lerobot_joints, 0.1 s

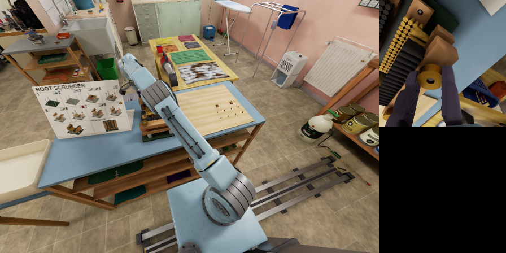R joints -25 62 -18 38 -14 98 29, 719 234 149, 0 0 -100, 71 71 0, 27. Torso joints 484. Base. Head -19 52. Camera 11 160 665, 59 -20 -78, -32 -95 0
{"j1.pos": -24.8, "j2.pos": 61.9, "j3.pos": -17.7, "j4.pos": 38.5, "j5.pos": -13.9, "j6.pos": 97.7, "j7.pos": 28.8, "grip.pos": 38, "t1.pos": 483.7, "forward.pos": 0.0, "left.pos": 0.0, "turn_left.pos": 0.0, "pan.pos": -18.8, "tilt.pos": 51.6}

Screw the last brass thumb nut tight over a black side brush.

{"j1.pos": -24.7, "j2.pos": 62.0, "j3.pos": -17.8, "j4.pos": 38.2, "j5.pos": -14.0, "j6.pos": 97.7, "j7.pos": 28.8, "grip.pos": 0, "t1.pos": 483.7, "forward.pos": 0.0, "left.pos": 0.2, "turn_left.pos": 0.0, "pan.pos": -18.9, "tilt.pos": 51.6}
